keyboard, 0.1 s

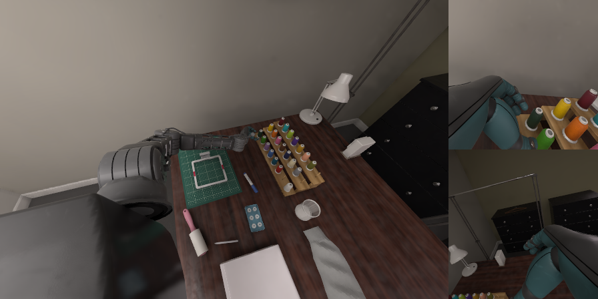R 356 153 -44, -4 69 73, 100 1 4, 96, tips 15 -12 123, 21 106 124, 4 106 125, -13 107 122. L 199 735 624, 75 62 22, 29 -1 -96, 47, tips 15 -16 124, 24 -78 125, 6 -78 125, -10 -40 66. Base. Camera 846, 0 82 57, 100 0 0

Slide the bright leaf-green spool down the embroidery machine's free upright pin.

L> d8 f7 w2 x8 thumb 0 2 0 index 0 -2 1 middle 0 -2 1
